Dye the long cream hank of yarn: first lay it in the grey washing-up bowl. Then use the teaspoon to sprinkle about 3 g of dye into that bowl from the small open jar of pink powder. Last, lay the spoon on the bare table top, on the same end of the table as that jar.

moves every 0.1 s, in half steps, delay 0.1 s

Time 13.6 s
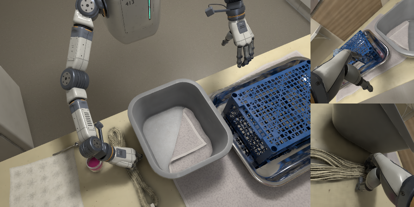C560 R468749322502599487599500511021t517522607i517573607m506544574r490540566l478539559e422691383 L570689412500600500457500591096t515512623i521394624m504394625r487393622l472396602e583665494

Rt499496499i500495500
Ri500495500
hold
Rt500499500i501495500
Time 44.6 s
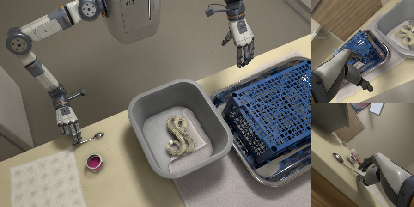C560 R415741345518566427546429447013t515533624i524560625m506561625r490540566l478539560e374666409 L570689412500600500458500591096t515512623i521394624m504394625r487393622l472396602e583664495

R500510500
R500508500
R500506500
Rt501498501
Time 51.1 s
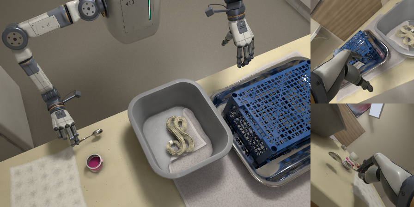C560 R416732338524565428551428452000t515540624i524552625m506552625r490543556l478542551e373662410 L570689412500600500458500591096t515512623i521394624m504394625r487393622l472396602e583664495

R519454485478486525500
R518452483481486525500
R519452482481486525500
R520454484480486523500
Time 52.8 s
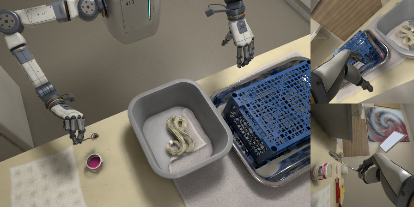C560 R428706330515541410589454493000t515540624i524552625m506552625r490543556l478542551e370653416 L570689412500600500458500591096t515512623i521394624m504394625r487393622l472396602e583664495

R539478529475506524500
R540476526475504527500
R536476517480500531500
R532476508488494532500t500510497
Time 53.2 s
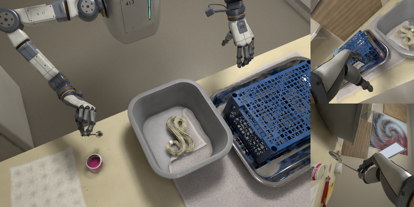C560 R437700336504525403596474497000t515540624i524552625m506552625r490543556l478542551e370652418 L570689412500600500457500591096t515512623i521394624m504394625r487393622l472396602e583664495

R522478497495488532500
R515482487502484532500
R509484482508484533500
R506486477511482531500
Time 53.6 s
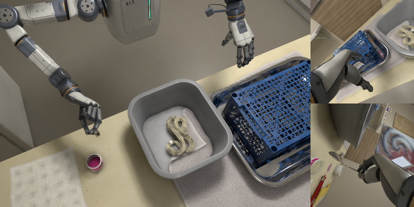C560 R441696334507527404600495506000t514540624i524552625m506552625r490543556l478542551e370651419 L570689412500600500458500591096t515512623i521394624m504394625r487393622l472396602e583664495

R507490478509480528500
R507494478505480528500
R510498479497478528500
R513504484491478526500
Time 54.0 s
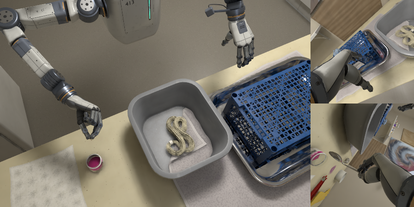C560 R443694329515533407595519523000t514540624i524553625m506552625r490543556l478542551e371654416 L570689412500600500458500591096t515512623i521394624m504394625r487393622l472396602e583664495

R514510488485478525500
R513512491482478520500
R514516495478478517500
R514516495474478515500
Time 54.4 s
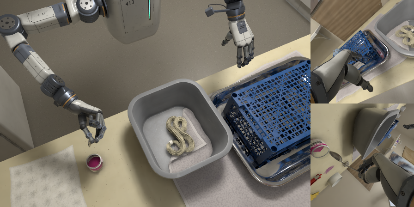C560 R446696327525526407587536533000t514540624i524553625m506552625r490543556l478542551e372657412 L570689412500600500458500591096t515512623i521394624m504394625r487393622l472396602e583664495

R515516497473478513500
R515516497473480513500
R513518498475480512500
R512516497476480511500
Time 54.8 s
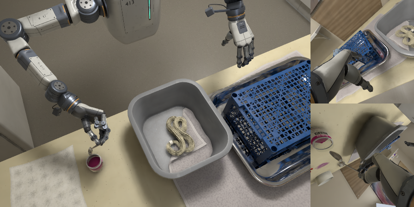C560 R450699326538511408577552538000t514540624i524553625m506552625r490543556l478542551e373659410 L570689412500600500458500591096t515512623i521394624m504394625r487393622l472396602e583664495

R511510498480484509500
R506506498487490506500
R503504501493496504500
R500502500
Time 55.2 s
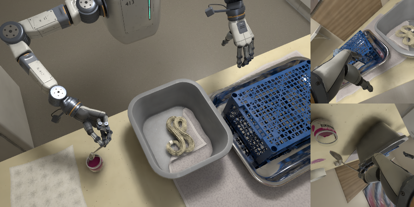C560 R452701326546502411570561538000t514540624i524553625m506552625r490543556l478542551e374660408 L570689412500600500458500591096t515512623i521394624m504394625r487393622l472396602e583664495

hold
hold
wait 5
R497502502500494500500
R496504505500488500500
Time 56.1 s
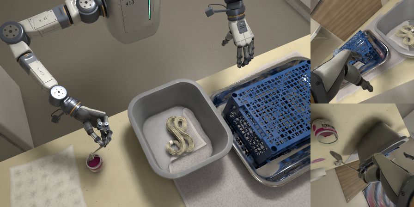C560 R452701326546502411569561538000t514540624i524553625m506552625r490543556l478542551e374660408 L570689412500600500458500591096t515512623i521394624m504394625r487393622l472396602e583664495

R492506506500482500500
R490506509498474501500
R488506511497470499500
R488508511497470499500
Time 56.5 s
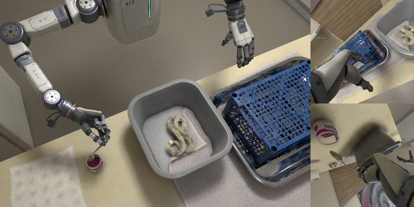C560 R450702328561501420562562548000t514540624i524553625m506552625r490543556l478542551e375660407 L570689412500600500458500591096t515512623i521394624m504394625r487393622l472396602e583664495

R488508511498468501500
R488506511498468501500
R488506511498470501500
R490508509498474501500
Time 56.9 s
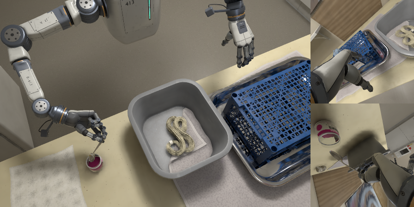C560 R448704331578501437548563561000t514540624i524553625m506552625r490543556l478542551e377662404 L570689412500600500458500591096t515512623i521394624m504394625r487393622l472396602e583664495

R494506506500480500500
R496504505500486500500
hold
hold
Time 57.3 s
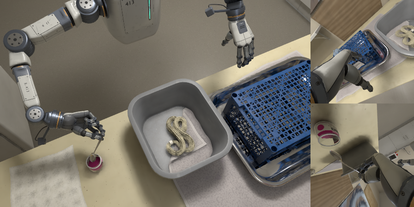C560 R447705333586501448540563567000t514540624i524553625m506552625r490543556l478542551e378663402 L570689412500600500458500591096t515512623i521394624m504394625r487393622l472396602e583664495

hold
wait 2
Rt501511496i498494498m500495498e500510500
Re501512504
hold
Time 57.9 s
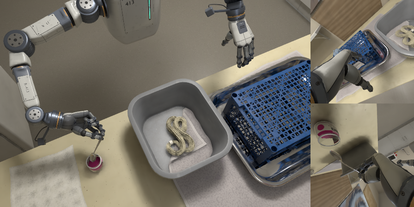C560 R447705333586501448540563566000t514540624i524553625m506552625r490543556l478542551e378663402 L570689412500600500458500591096t515512623i521394624m504394625r487393622l472396602e583664495

Re501512504
hold
Re501516504
R501498497499500498500
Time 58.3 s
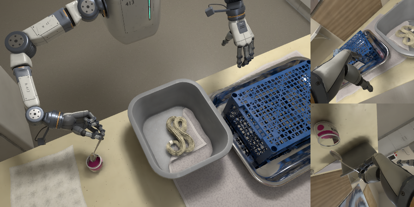C560 R447705333586501448539563567000t515540624i523553625m507553626r490543556l478542551e378666402 L570689412500600500458500591096t515512623i521394624m504394625r487393622l472396602e583664495

Re501522504
hold
Re501520504
R500498500e502528506
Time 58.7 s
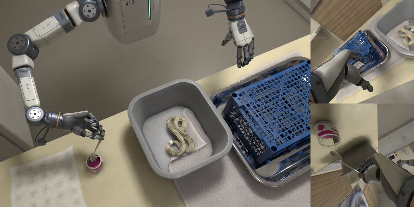C560 R447705333586500449540563567000t515540624i523553625m507553626r490543556l478542551e378670403 L570689412500600500457500591096t515512623i521394624m504394625r487393622l472396602e583664495

Re501528509
R500498500e503528508
Re506534508
Re510540508
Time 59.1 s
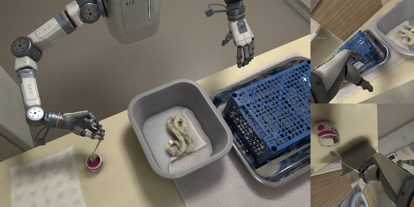C560 R447705333586500449540563566000t515540624i523553625m507553626r490543556l478542551e379676405 L570689412500600500458500591096t515512623i521394624m504394625r487393622l472396602e583664495

Re513544508
Re517546508
R500500500e521548505
Re527550504
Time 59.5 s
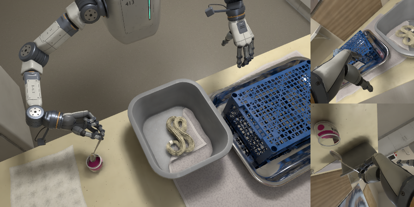C560 R447705333586500449540563566000t515540624i523553625m507553626r490543556l478542551e383688407 L570689412500600500458500591096t515512623i521394624m504394625r487393622l472396602e583664495

Re531548503
Re524534500
hold
hold
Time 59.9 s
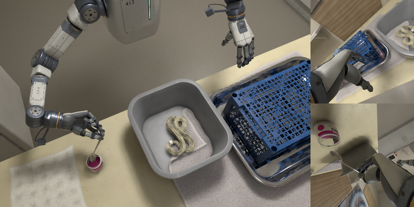C560 R447705333586500448540563566000t515540624i523553625m507553626r490543556l478542551e387695407 L570689412500600500457500591096t515512623i521394624m504394625r487393622l472396602e583664495

hold
hold
R496510498505498497500
R491520497510496493500
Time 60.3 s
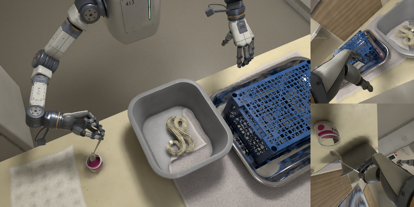C560 R447705333586500449540563567000t515540624i523553625m507553626r490543556l478542551e387695407 L570689412500600500458500591096t515512623i521394624m504394625r487393622l472396602e583664495

R487530495517494489500
R486534490521494488500
R488532486523496487500
R489528483522498485500
